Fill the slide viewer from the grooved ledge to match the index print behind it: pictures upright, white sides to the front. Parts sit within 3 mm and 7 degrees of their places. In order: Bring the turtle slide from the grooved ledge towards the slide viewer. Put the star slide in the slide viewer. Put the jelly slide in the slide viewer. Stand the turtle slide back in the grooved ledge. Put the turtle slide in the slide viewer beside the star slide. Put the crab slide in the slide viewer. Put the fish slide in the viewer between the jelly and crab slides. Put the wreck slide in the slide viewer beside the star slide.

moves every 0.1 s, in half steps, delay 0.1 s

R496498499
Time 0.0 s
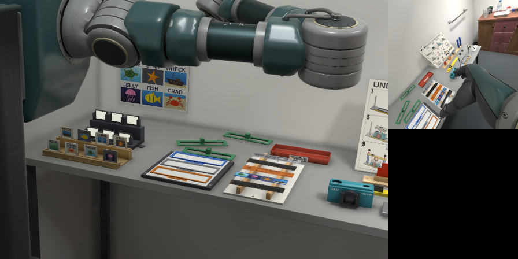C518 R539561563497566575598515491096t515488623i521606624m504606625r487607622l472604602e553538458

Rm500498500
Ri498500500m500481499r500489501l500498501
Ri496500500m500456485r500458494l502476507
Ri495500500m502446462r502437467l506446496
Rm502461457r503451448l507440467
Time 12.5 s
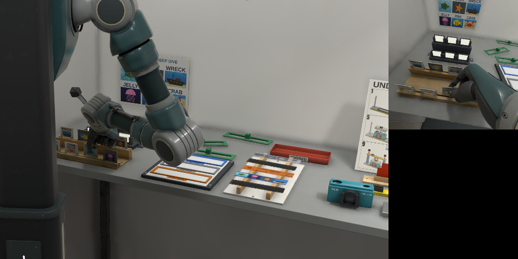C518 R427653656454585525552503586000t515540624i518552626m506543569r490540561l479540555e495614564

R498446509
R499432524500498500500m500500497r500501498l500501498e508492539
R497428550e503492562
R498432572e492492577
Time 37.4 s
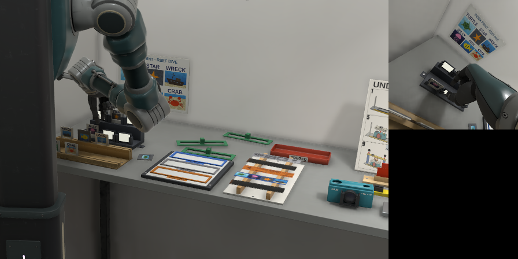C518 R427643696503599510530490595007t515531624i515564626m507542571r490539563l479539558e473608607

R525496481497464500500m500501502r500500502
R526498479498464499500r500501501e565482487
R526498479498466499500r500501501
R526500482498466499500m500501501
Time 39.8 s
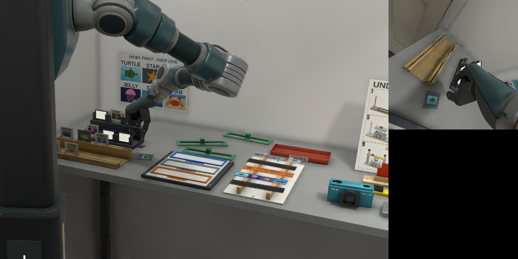C518 R461647673500600508405498530007t515531624i516563626m507544574r490540566l479539560e523580596

R521512483501466498500
R517512485500470497500
R515518487500482497500
R511522488
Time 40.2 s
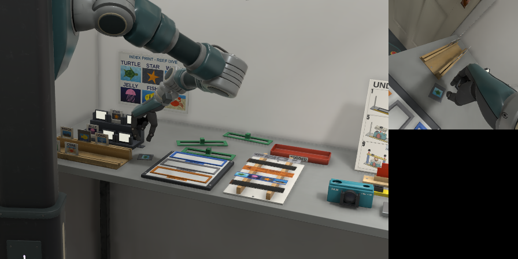C518 R465650670499600509400499508007t515531624i516563626m507544574r490540566l479539560e523580596

R506514492
R501504496
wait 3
Rt499495501i499506501
Rt499482502i498520502
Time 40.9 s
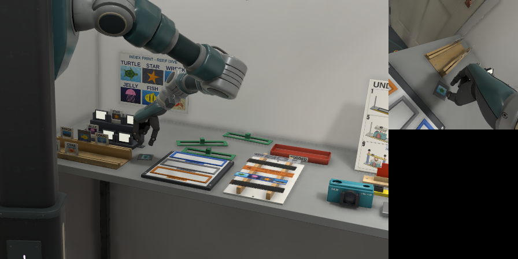C518 R466653669500600509400499507007t515531624i516563626m507544574r490540566l479539560e522581595

Rt499468501i499530501
Rt501465498i500531498
Rt501475496i501522496
hold
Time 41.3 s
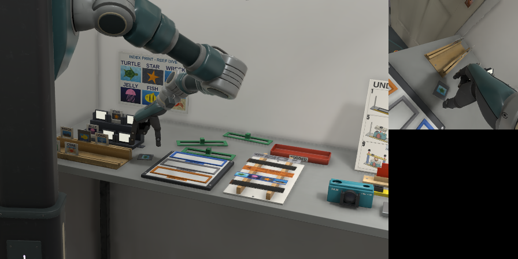C518 R466653669500600509400499507054t514500626i514594627m507544574r490540566l479539560e522581595

hold
hold
hold
R498504499t500510501i500496501
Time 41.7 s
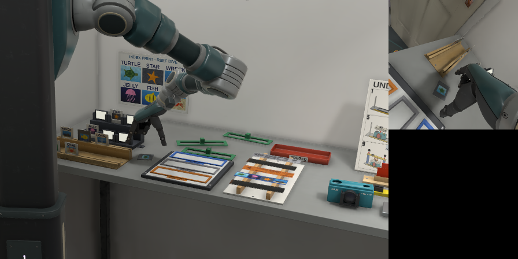C518 R467653669500600509400499507071t515488623i515605624m507544574r490540566l479539560e522581595

R498508499t500515501i500490501
R497510498500498500500t500515498i500488501
R497510498t500512491i500487495
R497510498t501513484i500487488
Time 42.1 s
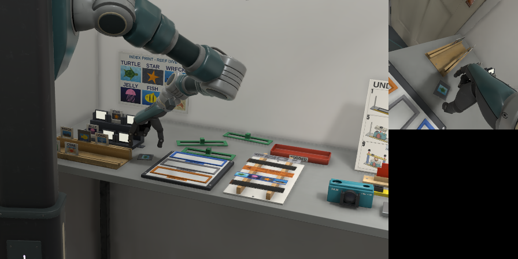C518 R467654669500600509400499506049t515505623i515593625m507544574r490540566l479539560e522581596

R498510499i501488485
R498510499t500505500i501493496m500500499l500500499
R498510499t499500498i500501498m499500500l500499500
R498508499t499500499i500500499
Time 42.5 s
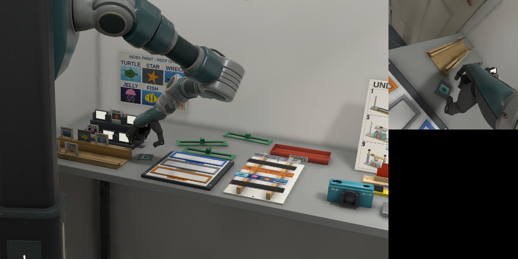C518 R466657669499600509400499506031t516516612i516578613m507544574r490540566l478539559e521583596

R498508499t500507496i501492496m500500498r500500498l501500499
R498510499t500500498i500500497m500499500r500500501l501500500
R497510498t500502499i500499500r499500500
R497510498t501507498i501495498m500500498r500501498l500501498e499500504
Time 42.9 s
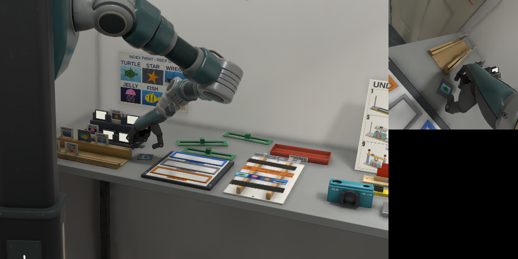C518 R467659670499600509400499506027t516518608i516576610m506543573r490540566l479539559e520584596

R497510498t500499500i500500499m500501500r500500501l500501500
R500508500t500496500i500504498m500500501r500500501l500500501
R498510499t500494500
R498510499
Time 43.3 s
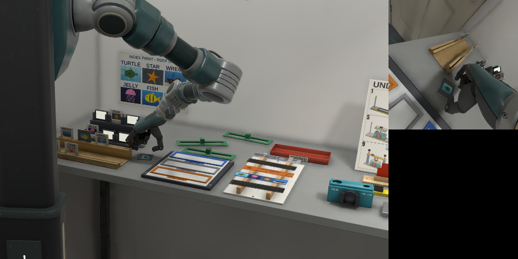C518 R466662670500600509400499506028t516518608i516577608m506543574r490540566l479539559e520584597

R497508498
hold
R500502497
hold
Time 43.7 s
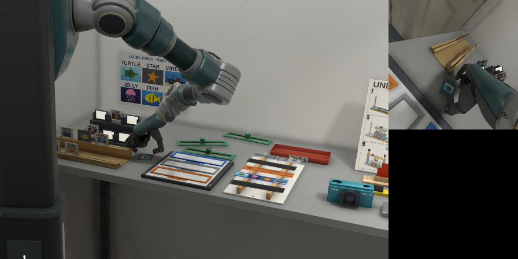C518 R466663670499600509400499506030t516516607i516578608m506543574r490540566l479539560e519585597

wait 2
R498500499
R498504499
R498508499
R498508499
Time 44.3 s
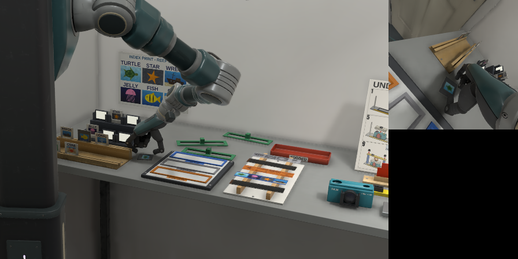C518 R467664670499600509400499506030t516516607i516578608m506543574r490540566l479539560e519585597

R498508499
R497508498
R498508496
R500508497
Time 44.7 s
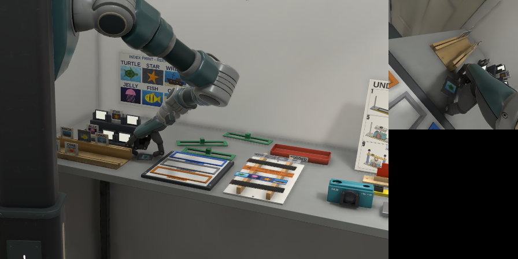C518 R466666670499600509400499506030t516516607i516579608m506543574r490540566l479539560e518586597

R500510497
R498510499
R498498499500500500500
hold
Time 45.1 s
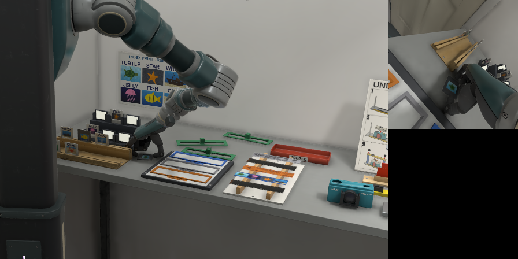C518 R467667670499600509400499506030t516516607i516578607m506543574r490540566l479539560e517587597

Ri499500500
hold
hold
hold
R498500496
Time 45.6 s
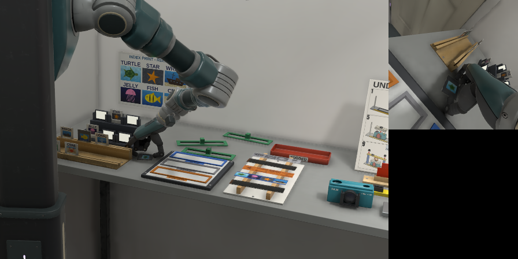C518 R466667670499600509400499506030t516516607i516578607m506543574r490540566l479539560e517587597

hold
R500502497
R498504499
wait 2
Rt500504499i500496500
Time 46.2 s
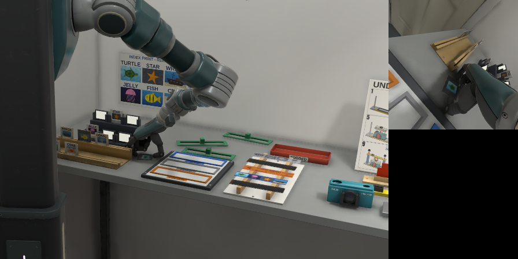C518 R466667670499600509400499506030t516516607i516578607m506543574r490540566l479539560e517587597

Rt501505499i501495500
R500502497t501505500
Rt499500500i500500501
Rt500502500i500497500m500500499r500500499l500500499
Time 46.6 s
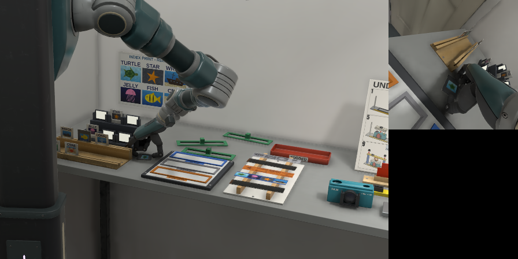C518 R466667670499600509400498506026t517519607i516576607m506543574r490540566l479539560e517587597

Rt500503499i500496499m500500497r500500497l501500497
R500504497
Rt500504499m500500497r500500497l501500497
R500502497m500500497r500500497
Rm500500497l500500498
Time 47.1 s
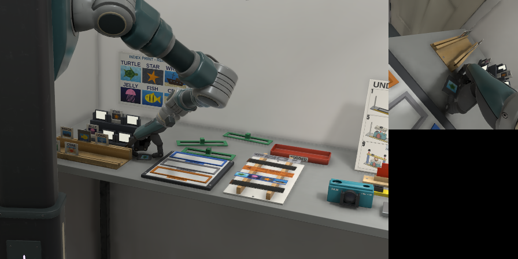C518 R466667670499600509400498506026t516519606i516577607m506543571r490540563l479539556e517587597

Rm500500497r500500497l500500498
hold
R500504497m500500497r500501498l500501498
hold
hold
